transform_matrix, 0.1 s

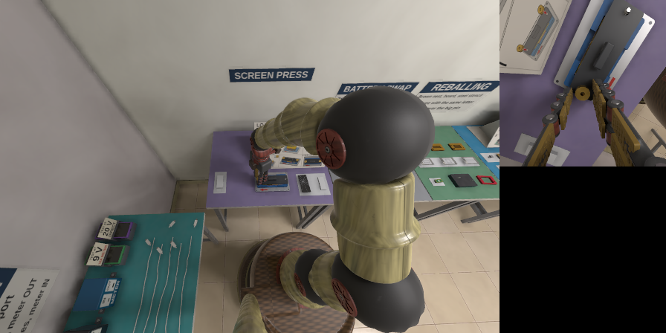R 441 111 765, 0 -1 -100, -89 -46 0, 33. Camera 44 187 1505, 53 -4 -85, -8 -100 0
matrix: 0.462 -0.887 -0.001 0.441 -0.887 -0.462 -0.005 0.111 0.004 0.003 -1.000 0.765; gripper: 0.033

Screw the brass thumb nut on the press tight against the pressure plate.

matrix: 0.552 -0.834 -0.001 0.442 -0.834 -0.552 -0.006 0.112 0.005 0.004 -1.000 0.765; gripper: 0.018
